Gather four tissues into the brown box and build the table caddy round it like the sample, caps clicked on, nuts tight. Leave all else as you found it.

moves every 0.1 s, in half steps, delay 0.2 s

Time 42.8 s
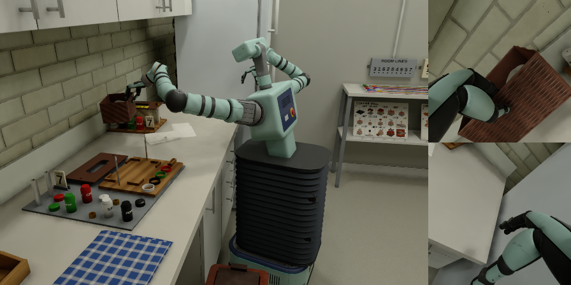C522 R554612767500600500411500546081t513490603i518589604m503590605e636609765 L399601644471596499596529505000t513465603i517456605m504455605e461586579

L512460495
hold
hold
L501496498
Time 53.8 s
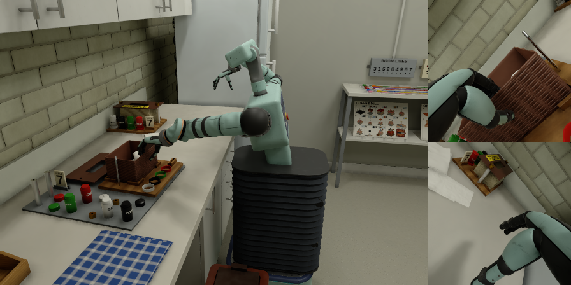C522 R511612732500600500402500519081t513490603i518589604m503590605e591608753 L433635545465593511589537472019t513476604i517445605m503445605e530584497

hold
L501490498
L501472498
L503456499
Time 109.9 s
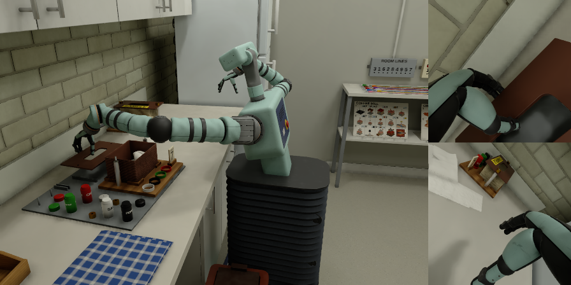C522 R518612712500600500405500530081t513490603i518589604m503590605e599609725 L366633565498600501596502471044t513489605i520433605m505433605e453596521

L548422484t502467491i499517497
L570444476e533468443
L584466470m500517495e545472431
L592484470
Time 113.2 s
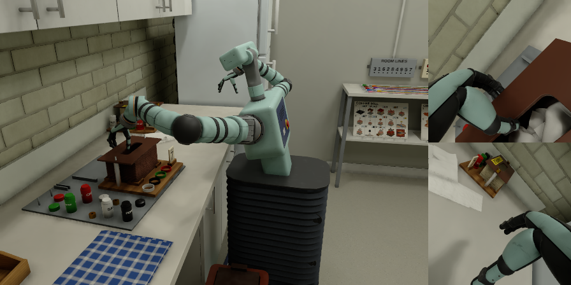C522 R518612712500600500405500530081t513490603i518589604m503590605e599608725 L406628553500600501596501471045t513491605i520433605m506433605e478587489

Lt500501500i500498500m500498500
Lt500501500i500498500m500498500
Lt500505499i500495500m500494500
Lt500506499i500494500m500493500
Lt500503500i499496500m500496500
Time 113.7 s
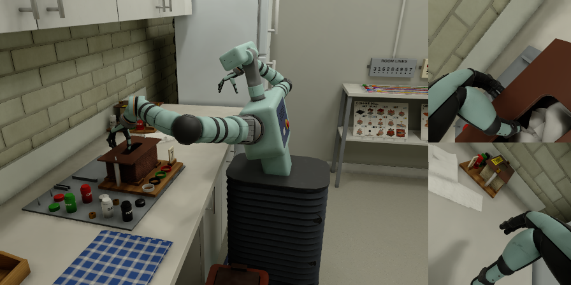C522 R518612712500600500405500530081t513490603i518589604m503590605e599608725 L406628553500600501596501471052t513494604i521429605m506429605e478587489

Lt500500501i499499500m499500500
L503492499t500498501
L503470499t500498500i500501500
L503450499
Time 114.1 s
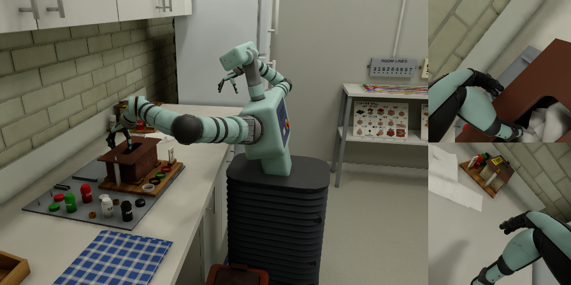C522 R518612712500600500405500530081t513490603i518589604m503590605e599608725 L406628553500600501596501471058t513497605i520426605m505426605e478587489

L502462501
hold
L501496498
hold
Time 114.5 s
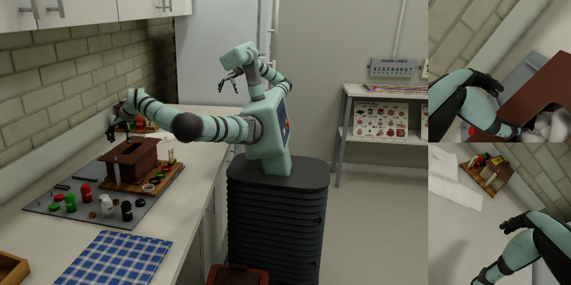C522 R518612712500600500405500530081t513490603i518589604m503590605e599608725 L406621553500600501596501471056t513495604i520426605m505426605e478586490

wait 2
L507496465500496500500t500494500i500505500m500506500
L510496427500490500500t500489500i500510500m500510500
L512496408500490500500i500504500m500504499
L514498397498490499500t500499500m500501500
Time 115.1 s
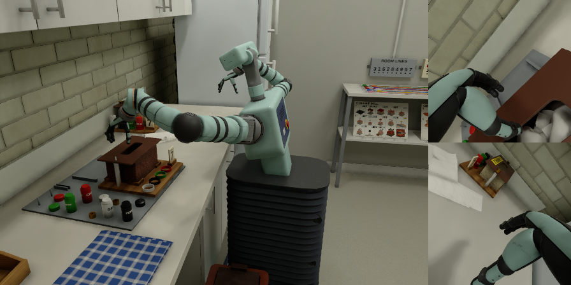C522 R518612712500600500405500530081t513490603i518589604m503590605e599608725 L407621548500600501596501474051t513493604i520429605m505430605e483586486

L513498394498490499500t500498500i500503500m500503500
L513498394498490499500t501488498i500508499m500507499
L512500396500490500500t500499500i500502500m500502500
L513506399500490500500t500494499i500504499m500503499e545506482
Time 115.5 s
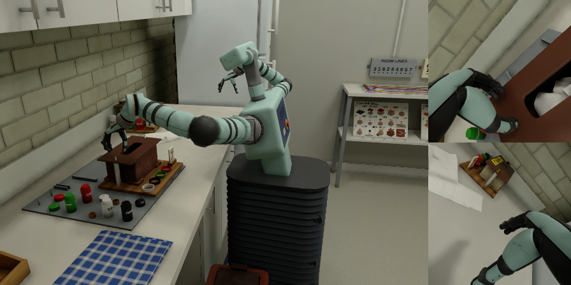C522 R518612712500600500405500530081t513490603i518589604m503590605e599608725 L409621525500600501598500481040t513486604i520434605m505435605e496586480

L513526406498490499500t500504501i500499501m500499501
L511550418498490499500
L506576446498490499500i500499500
L504590472497490501500
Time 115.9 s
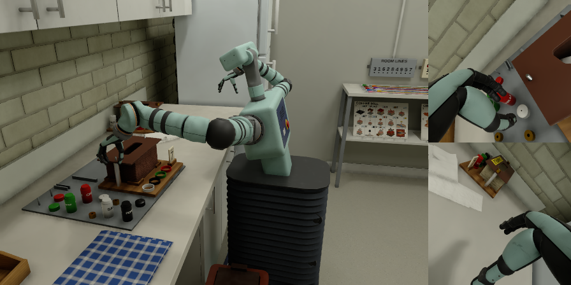C522 R518612712500600500405500530081t513490603i518589604m503590605e599608725 L412626503500600501599500489032t513482604i520438605m505437605e506587476

L503582490499492502500
L504564498500492500500
L504534500
hold
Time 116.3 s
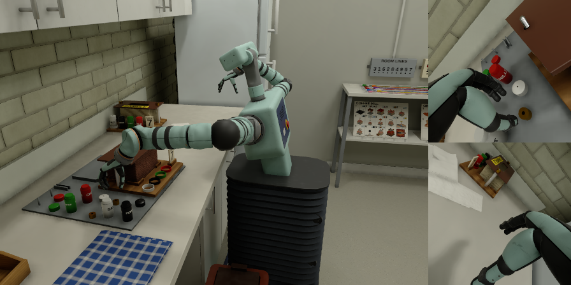C522 R518612712500600500405500530081t513490603i518589604m503590605e599608725 L413644498500600500600500496035t513484605i520437605m505437606e505587476

hold
hold
L498512499
L497528501
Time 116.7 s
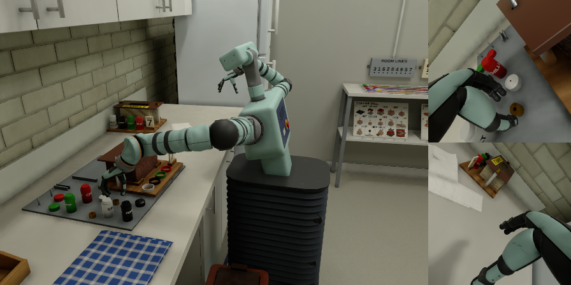C522 R518612712500600500405500530081t513490603i518589604m503590605e599608725 L413647498500600500600500497035t513484605i520437605m505437606e505587476

L499534502
L500530500
L503516499
hold
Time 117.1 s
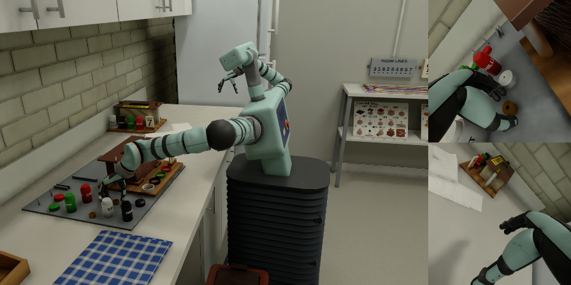C522 R518612712500600500405500530081t513490603i518589604m503590605e599608725 L412655498501600500600499497035t513484605i520437605m505437606e503588477

hold
Lt500496500i500502501m500503500
Lt500494500i500504501m500506500
Lt500494500i500505500
Lt500495500i500508500m500506500
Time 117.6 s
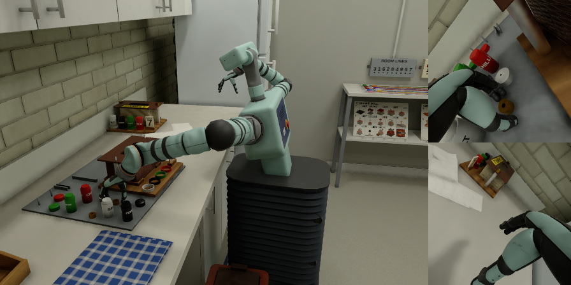C522 R518612712500600500405500530081t513490603i518589604m503590605e599608725 L412655498500600500600500497032t513483605i520438606m505438606e503588477

Lt500495500i500507500m500506500
Lt499495500i500507500m500506500
Lt499495499i500508499m500506499
Lt500497499i500504499m500502499
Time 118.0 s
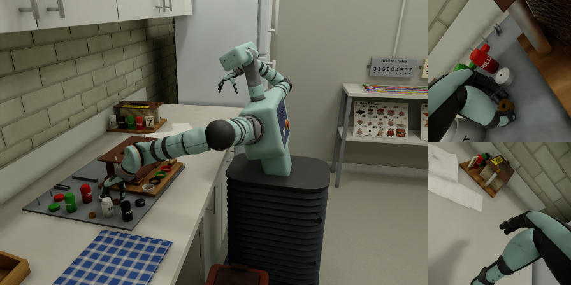C522 R518612712500600500405500530081t513490603i518589604m503590605e599608725 L412655498500600500600500497019t513476605i520445606m505445606e503588477

Lt501489497i499505498m500504498
Lt502482494i498507497m500507497
Lt502480493i498509497m500509496
Li498510497m500510496
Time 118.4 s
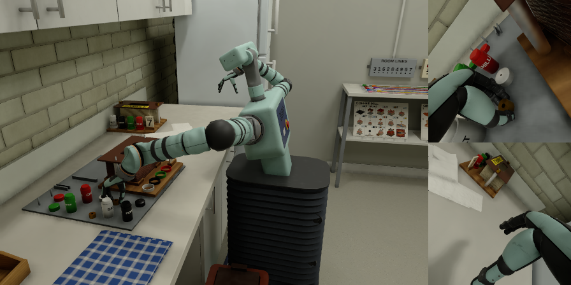C522 R518612712500600500405500530081t513490603i518589604m503590605e599608725 L412655498501600500600499497015t513475605i520448606m505447605e503588477

hold
hold
L500472500
L500446500500498500500
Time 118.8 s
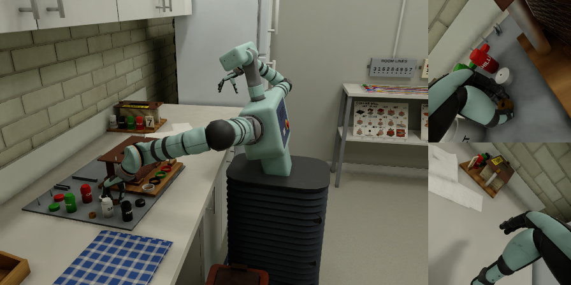C522 R518612712500600500405500530081t513490603i518589604m503590605e599608725 L412655498501600500600499497013t513474604i520448606m505448605e503588477

L502424501499494502500
L503406502499488502500
L503398502500486500500
L503398506501486498500e497500501
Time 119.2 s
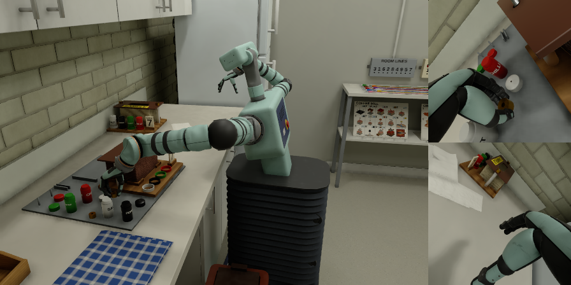C522 R518612712500600500405500530081t513490603i518589604m503590605e599608725 L412643498500600499600500500013t513474604i520448606m505448605e506586476

L505404526500486500500e487504502
L509414549500488500500
L513440573500488500500
L517466591500486500500
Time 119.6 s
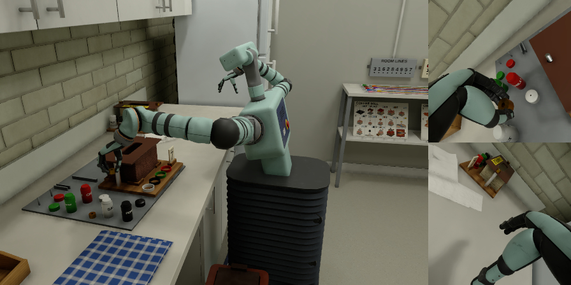C522 R518612712500600500405500530081t513490603i518589604m503590605e599608725 L413621502500600500599500511013t513474604i520448606m505448605e504586477

L519484599500486500500
L518494601500486500500
L518498601501486498500
L520498602501486498500
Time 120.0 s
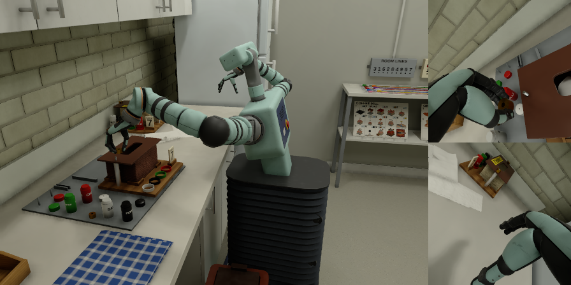C522 R518612712500600500405500530081t513490603i518589604m503590605e599608725 L416615522500600500598500521013t513474604i520448606m505448605e494585481

L520498602500488500500e429492547
L518496601502488501500t503482493
L519496599502486501500
L521500600501486498500
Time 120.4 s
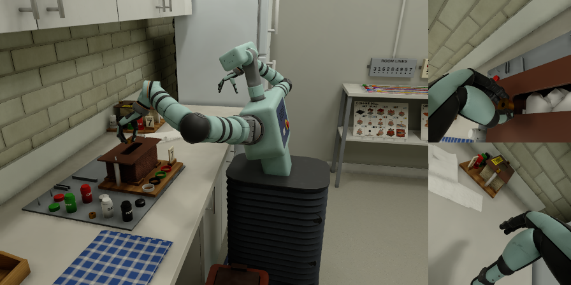C522 R518612712500600500405500530081t513490603i518589604m503590605e599608725 L419615545500600499595500531013t513474604i520448606m505448605e479584490

L518502601501486498500
L516506595502486501500
L515516574502486501500
L511524548502488501500
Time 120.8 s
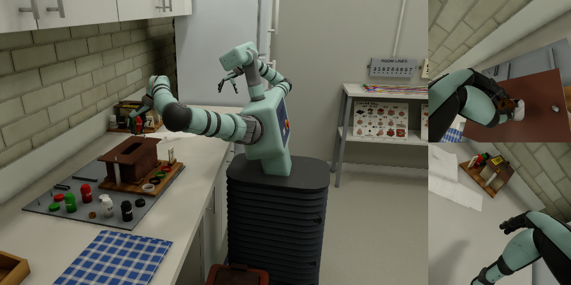C522 R518612712500600500405500530081t513490603i518589604m503590605e599608725 L423616568501600500591500541013t514474604i520448606m505448605e465579508

L508516523503492499500
L504504505501498498500
hold
hold
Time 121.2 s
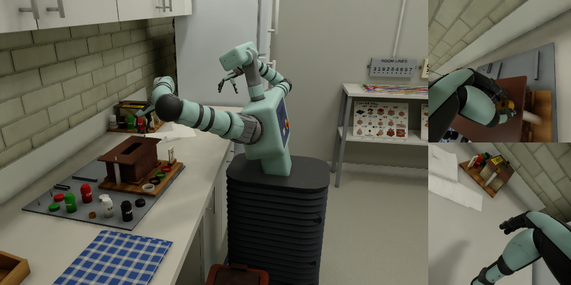C522 R518612712500600500405500530081t513490603i518589604m503590605e599609725 L425620577501600500588499548013t514474604i520448606m505448605e461578515

hold
hold
L500498496
hold
hold
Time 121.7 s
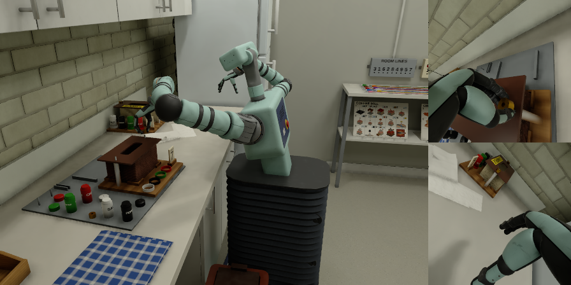C522 R518612712500600500405500530081t513490603i518589604m503590605e599609725 L425620577501600500588499547013t514474604i520448606m505448605e461578515

hold
L506498497499500506500
L510498494497500512500
L507500495499500509500
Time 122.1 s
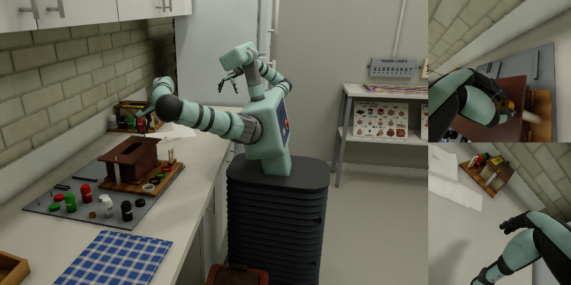C522 R518612712500600500405500530081t513490603i518589604m503590605e599609725 L425620577499600499588501547013t514474604i520448606m505448605e462578514

hold
L501502498
L501504498500498500500t501482494
L501508498
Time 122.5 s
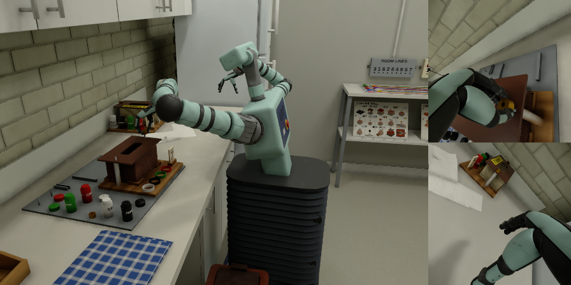C522 R518612712500600500405500530081t513490603i518589604m503590605e599608725 L425621576495600499588505547013t514474604i520448606m505448605e462578514

L501508498
L502508497
L502508497
hold
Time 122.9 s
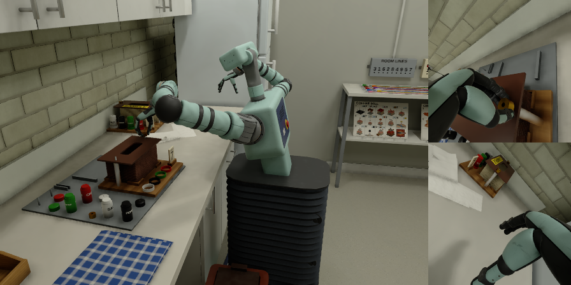C522 R518612712500600500405500530081t513490603i518589604m503590605e599608725 L425623576495600499588505548013t513474604i520448606m505448605e461579514

hold
hold
L499500497500500496500
L499502497503508490500
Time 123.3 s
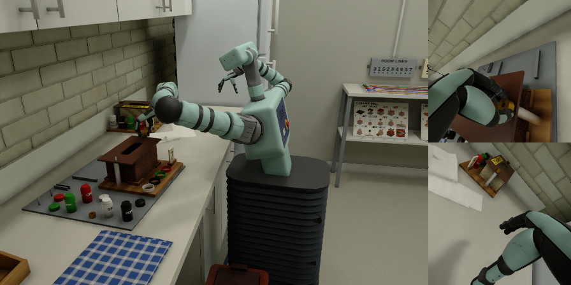C522 R518612712500600500405500530081t513490603i518589604m503590605e599609725 L425624576495600499588505548013t513474604i520448606m505448605e461579514

L499502497502546492500
L499502497500588496500
L500502496500606500500
L502502497500610500500
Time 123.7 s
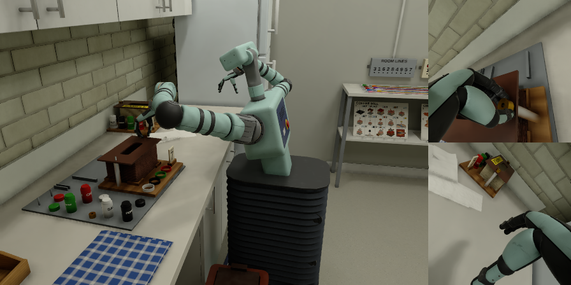C522 R518612712500600500405500530081t513490603i518589604m503590605e599609725 L425624576501600500599499516013t513474604i520448606m505448605e463586506

L501502498500610500500
L501500498502610501500
L502500497502610501500
L500500496502610501500
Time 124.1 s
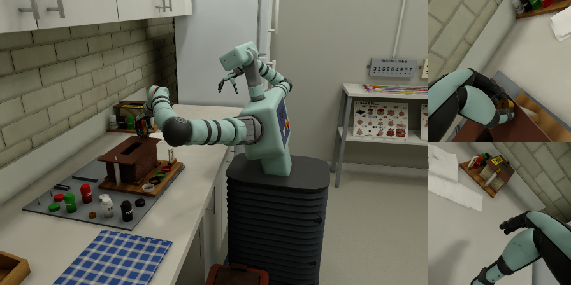C522 R518612712500600500405500530081t513490603i518589604m503590605e599609725 L425624576500600499578499437013t514474604i520448606m505448605e471593494

L499500497501610498500
L501500498501602498500t500486495i499508497m499507497
L501500498502566501500t500495499i500503499m500502499
L501500498502520501500t500501500i500499500m500499500
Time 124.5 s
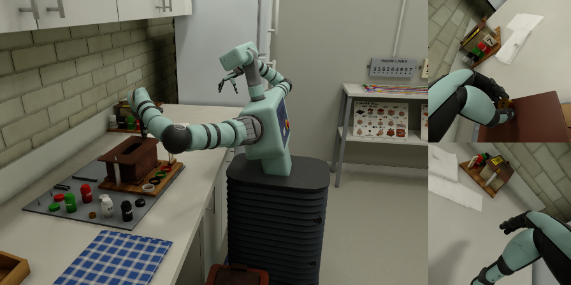C522 R518612712500600500405500530081t513490603i518589604m503590605e599609725 L425624576500600500508499400013t514474604i520448606m505448605e466600497

L502500497500462500500t499501500m501498500
L502500497498414499500t499502500i499498500m500498500
L502500497500396500500t500502500i499498500m500498500
L503498499501392503500t500504500i499497500m500496500
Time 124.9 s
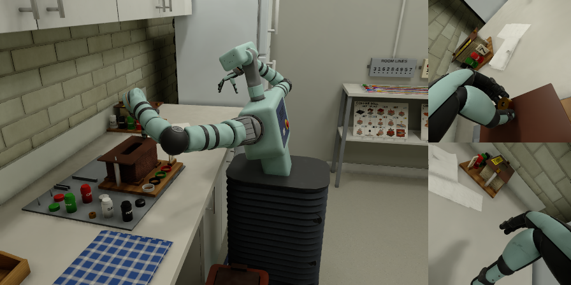C522 R518612712500600500405500530081t513490603i518589604m503590605e599609725 L425625576501600499530499405018t514476604i520445606m505446605e469598494

L503498499499392502500t500503500m500497500
L502496501502390501500t500501500m500499500
L502496501502390501500t500499500m500501500
L502498501500392500500t499497500i500505499m500503500
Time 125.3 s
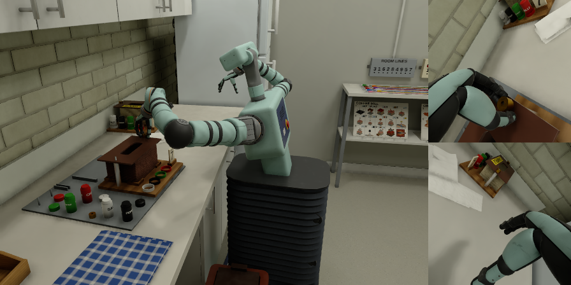C522 R518612712500600500405500530081t513490603i518589604m503590605e599608725 L425625576500600500591500458024t514479604i520443606m505443605e469592496

L502496501500392500500t499495500i500508499m500505500
L503496499499398502500t499495500m500505500
L503496499497434501500t500501500i500503500m500505500
L501496498497480501500t501501500i500499500m500505500
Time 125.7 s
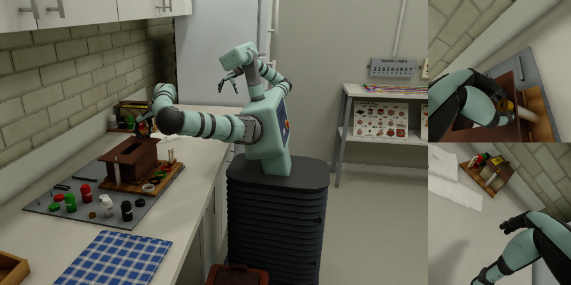C522 R518612712500600500405500530081t513490603i518589604m503590605e599608725 L425625576500600501593500537017t512477605i520447606m505447605e461583511

L502498497500538500500t502491498i500504499m500503499
L505498496501586498500t502484496i499507498m500505497
L503498495501606498500t501489497i499505498m500503497
L502498497500608500500t500489497i499507498m500504498
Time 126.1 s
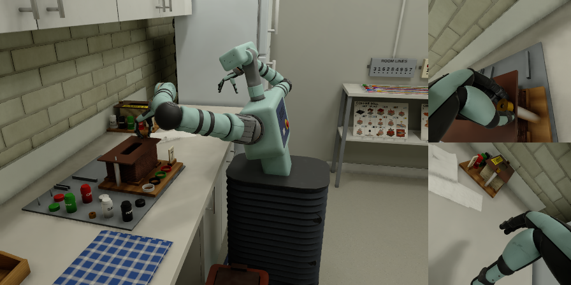C522 R518612712500600500405500530081t513490603i518589604m503590605e599609725 L425625576500600500599500515015t513475605i520448606m505448606e463587506

L501498498500610500500t499488497m500505498
L501496498500610500500t499487496i498509497m500506497
L501496498503610499500t499485495i498510497m500507497
L499496497503608499500t499483494i498511496m499508496
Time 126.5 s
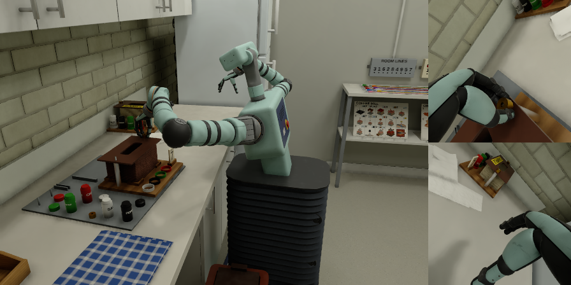C522 R518612712500600500405500530081t513490603i518589604m503590605e599609725 L425625576500600499578499437014t514474604i521447606m505448605e470594494

L499496497503608499500m499509496
L501496498503602499500t499483494e464524534
L501496498503564499500
L501496498500522500500
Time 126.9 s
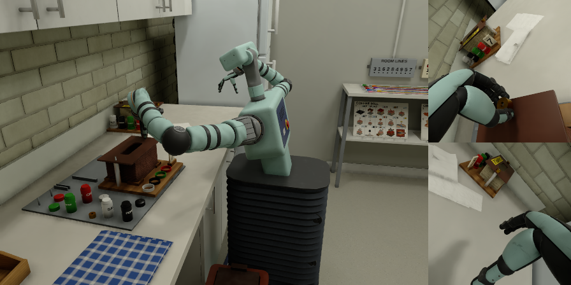C522 R518612712500600500405500530081t513490603i518589604m503590605e599608725 L425625576500600500508500400013t514473604i521448605m504449605e467600496

L501496498500504500500
hold
hold
L500496500500502500500t499487496i498508498m500506498
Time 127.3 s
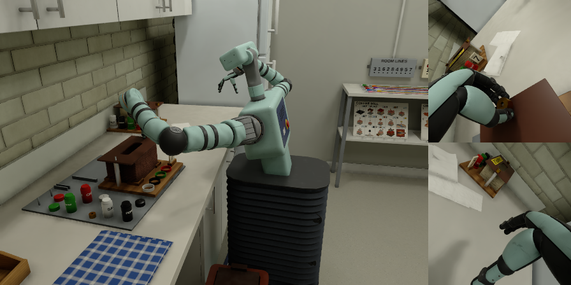C522 R518612712500600500405500530081t513490603i518589604m503590605e599608725 L425625576499600500498500400013t514473604i521448605m504449605e466601498

L502496501500498500500t499496499i499503499m500502499
L502496501498458499500t500501500i500499500m500499500
L502496501498412499500t500501500i500499500m500499500
L503496499500394500500t500501500i500498500m500498500
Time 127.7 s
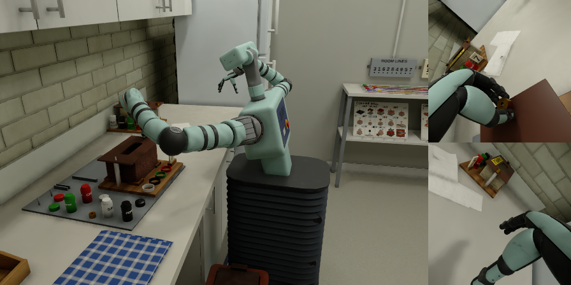C522 R518612712500600500405500530081t513490603i518589604m503590605e599608725 L425625576500600499511499401015t513475605i521447606m504448605e467599496

L504496500502392501500t501501500i500498500m500497500
L504496500502392501500t501502500i500496500m500496500
L502496501502392501500t501501500i500499500m500498500
L502498501502392501500i500499500
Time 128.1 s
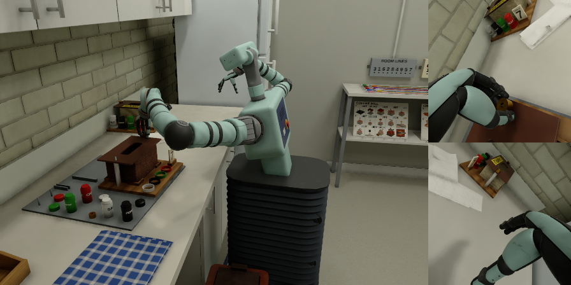C522 R518612712500600500405500530081t513490603i518589604m503590605e599608725 L425625576500600499580499440020t513477605i521444606m504445605e471592494

L500498500500390500500t499496500i499504500m501502500
L500496500500390500500t499494500i499506500m501504500
L503496499497398501500t499494500i499506500m501504500
L503494499497436501500t500499499i500506499m500505500
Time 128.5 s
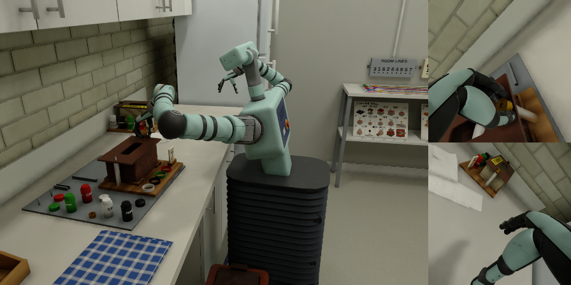C522 R518612712500600500405500530081t513490603i518589604m503590605e599608725 L425625577501600501598499520018t512476605i520446606m505446605e463585507

L501496498497482501500t502494498i499504499m500502499
L502498497498538499500t503486496i499506498m500505497
L504498498501586498500t504479493i498509497m499508496
L504496498500606500500t502484495i499507497m500506497
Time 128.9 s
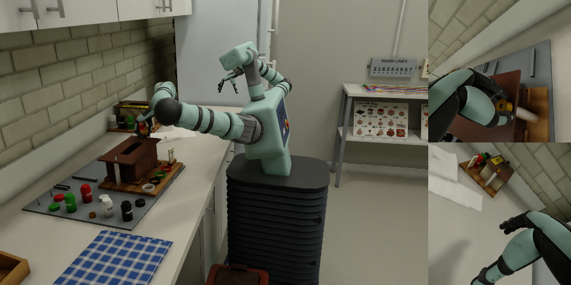C522 R518612712500600500405500530081t513490603i518589604m503590605e599608725 L425625577500600500594500534015t512475605i520448606m505447605e461583511

L502496497500608500500t502484495i498508497m500507497
L499496497500608500500t501483495i498509497m500508497
L501496498502610501500t501481493i498510496m500509496
L501496498503610499500m500508497
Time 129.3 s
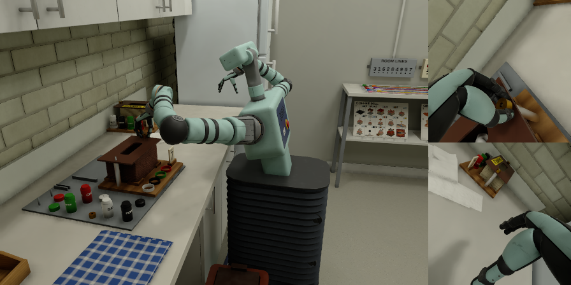C522 R518612712500600500405500530081t513490603i518589604m503590605e599608725 L425625577500600499589499455014t514474605i520448606m505447605e469593496

L498496499501608498500t500481493
L498496499501608498500
L499496502503602499500t499486496i498508498m500506498
L499496502503566499500t499495499i499503499m500502499
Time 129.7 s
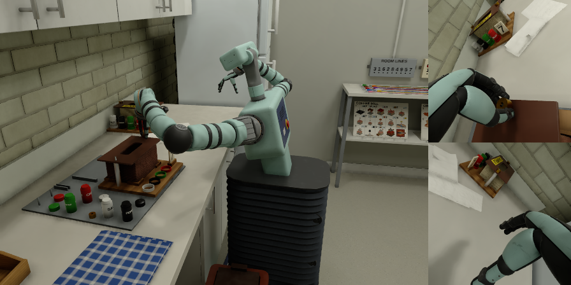C522 R518612712500600500405500530081t513490603i518589604m503590605e599608725 L425625576500600499526499404013t514473604i521448605m505447605e468599495

L500496500501520498500t499500500i500499500m500499500
L502496501500462500500t499501500i500499500m500498500
L503496499500414500500t499501500i500499500m500497500
L504496500500394500500t499501500i500498500m500497500
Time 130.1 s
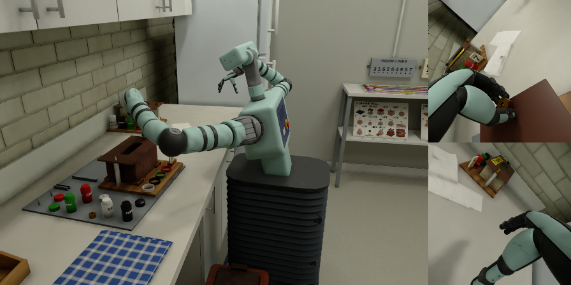C522 R518612712500600500405500530081t513490603i518589604m503590605e599608725 L425625576500600500511500401017t515476605i521446606m505447605e467600496

L504496500500392500500t500502499i500496499m500497500
L502496501502392501500i500497500
L500498500502390501500t500501500i499499500m500501500
L500498500500390500500t499500500m500501500
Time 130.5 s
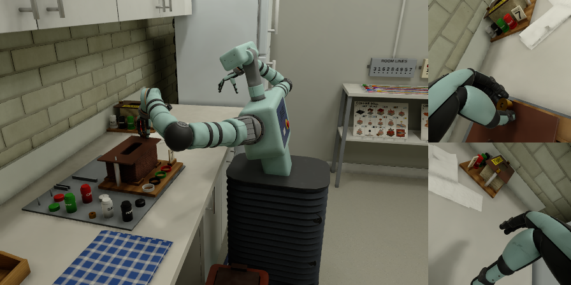C522 R518612712500600500405500530081t513490603i518589604m503590605e599608725 L425625577500600499580499440022t514478604i521443605m505443605e470593494

L500496500500390500500t499497500i499503500m500502500
L502496501499392502500t499494500i500505500m500504500
L503496499499398502500i500505500m500504500
L501494498499434502500t500501500i500506500m500499500
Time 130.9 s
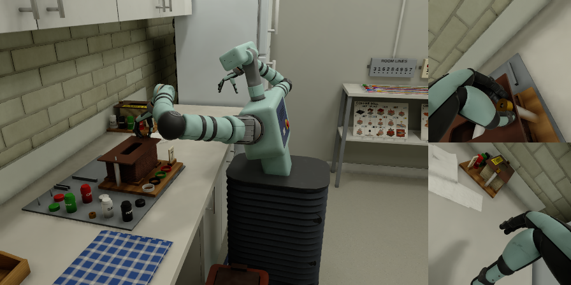C522 R518612712500600500405500530081t513490603i518589604m503590605e599608725 L425625577500600501598499519018t513476605i520446605m505445605e462586507

L501494498497480501500t501496499i499502499m500502499
L502498497498540499500t502488497i499504499m500506498
L504498498501586498500t502485495i499506497m500507497
L503498495501604498500t501486495i499507497m500507497
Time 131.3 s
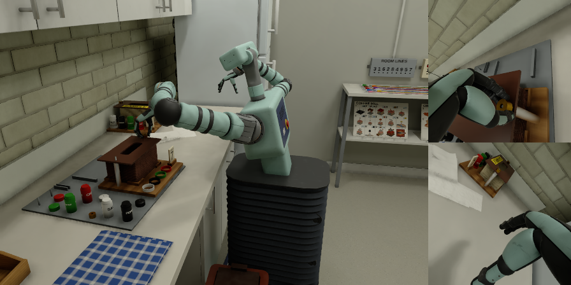C522 R518612712500600500405500530081t513490603i518589604m503590605e599608725 L425625577500600500594500534015t513474605i520448605m505446605e461583511

L501498494500610500500t500485495i499508497m499508497
L500496496500610500500t499483494i498509497m499508497
L499496497500610500500m499509497
L499496497502610501500
